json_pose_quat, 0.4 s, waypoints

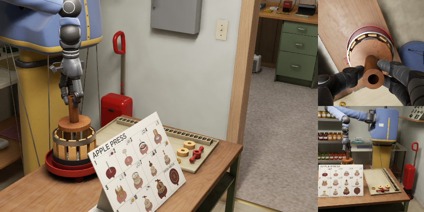R 641 -447 299, -2 3 -100, -96 28 3, 22, tips 0 -22 175, 15 21 177, -15 25 178. Camera 1908 -1497 948, -58 72 -37, 77 64 5
{"arm": {"position": [0.641, -0.447, 0.299], "rotation": [0.002, -0.600, 0.799, 0.019], "gripper": 0.022, "thumb": [0.000, -0.022, 0.175], "index": [0.015, 0.021, 0.177], "middle": [-0.015, 0.025, 0.178]}}

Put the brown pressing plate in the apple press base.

{"arm": {"position": [0.640, -0.447, 0.235], "rotation": [0.002, -0.600, 0.800, 0.017], "gripper": 0.007, "thumb": [0.000, 0.011, 0.159], "index": [0.015, -0.006, 0.165], "middle": [-0.015, -0.004, 0.166]}}
